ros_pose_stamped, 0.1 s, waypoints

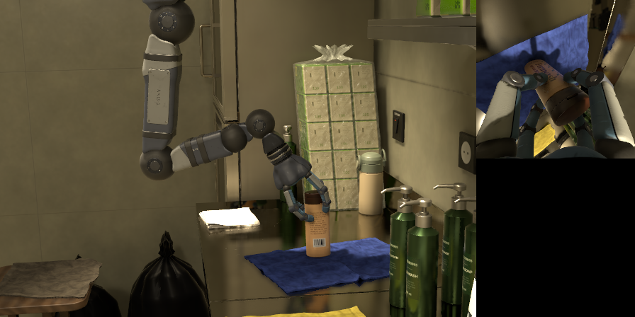R 49 -332 918, 7 -52 -85, -52 -75 41, 42, tips 0 -28 146, 29 -1 146, 0 30 146, -30 1 146. Base. Camera -1540 -535 1369, 95 24 -20, 24 -97 -3
pose: {position: {x: 0.0490, y: -0.3320, z: 0.9179}, orientation: {x: 0.928, y: -0.253, z: 0.109, w: 0.251}}
gripper: {position: 0.0420}
thumb: {thumb_x: 0.0000, thumb_y: -0.0284, thumb_z: 0.1463}
index: {index_x: 0.0291, index_y: -0.0006, index_z: 0.1457}
middle: {middle_x: -0.0004, middle_y: 0.0296, middle_z: 0.1464}
ring: {ring_x: -0.0301, ring_y: 0.0005, ring_z: 0.1459}
base: {forward: 0.0000, left: 0.0000, turn_left: 0.000}

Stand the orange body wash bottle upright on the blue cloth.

pose: {position: {x: 0.0488, y: -0.3319, z: 0.9182}, orientation: {x: 0.929, y: -0.249, z: 0.110, w: 0.251}}
gripper: {position: 0.0285}
thumb: {thumb_x: 0.0000, thumb_y: -0.0264, thumb_z: 0.1458}
index: {index_x: 0.0261, index_y: 0.0003, index_z: 0.1447}
middle: {middle_x: 0.0006, middle_y: 0.0256, middle_z: 0.1459}
ring: {ring_x: -0.0261, ring_y: -0.0004, ring_z: 0.1454}
base: {forward: -0.0001, left: 0.0002, turn_left: 0.000}
